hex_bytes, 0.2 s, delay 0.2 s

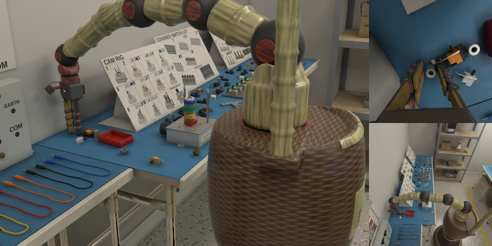R -423 591 1529, 0 100 -1, 63 -1 -78, 31. Base. Camera 615, -1 35 93, 100 2 0

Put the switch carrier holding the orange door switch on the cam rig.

800800800800800800EDE800800800
